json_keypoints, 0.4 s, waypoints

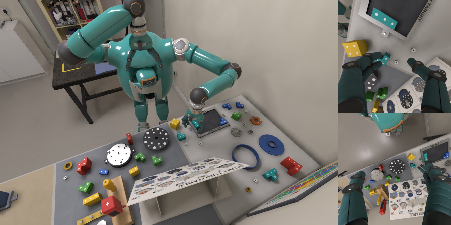R 303 29 401, 0 0 -100, 0 100 0, 126, tips 0 -75 146, 12 74 147, -12 74 147. L 447 248 104, 0 -1 -100, 71 70 0, 56, tips 0 37 145, 12 -36 146, -12 -36 146. Base. Camera 903 93 787, -64 4 -76, 9 100 -2
{"right": {"points": [302.5, 29.9, 521.1, 302.6, -43.6, 401.3, 302.6, 102.5, 400.8], "thumb": [0.0, -74.9, 145.6], "index": [11.5, 73.6, 146.7], "middle": [-11.5, 73.6, 146.7]}, "left": {"points": [447.1, 248.8, 223.7, 474.3, 274.8, 103.5, 420.1, 221.4, 103.8], "thumb": [0.0, 37.2, 145.1], "index": [11.5, -36.0, 146.4], "middle": [-11.5, -36.0, 146.4]}, "base": [0.0, 0.0, 0.000]}

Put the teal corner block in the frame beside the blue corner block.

{"right": {"points": [302.6, 29.9, 521.0, 302.7, -43.6, 401.2, 302.6, 102.5, 400.7]}, "left": {"points": [445.1, 209.5, 219.3, 447.2, 248.1, 99.4, 444.4, 171.5, 99.2], "thumb": [0.0, 37.4, 144.9], "index": [11.5, -36.4, 146.2], "middle": [-11.5, -36.4, 146.2]}}
